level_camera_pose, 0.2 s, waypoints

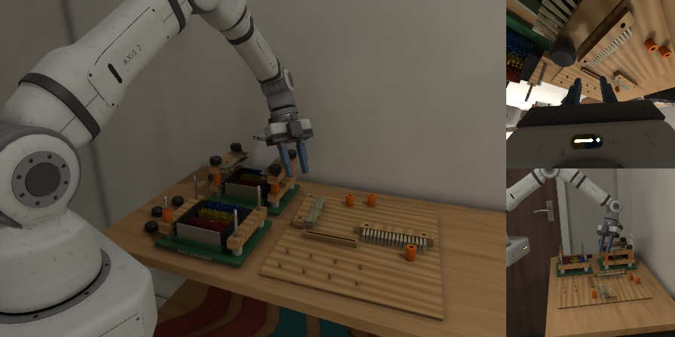R 100 354 854, 19 87 -45, 91 1 40, 35. Camera 491, -1 38 93, 100 2 0
R525589464519587455591501540035

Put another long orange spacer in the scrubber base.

R540593468526587458585500553035
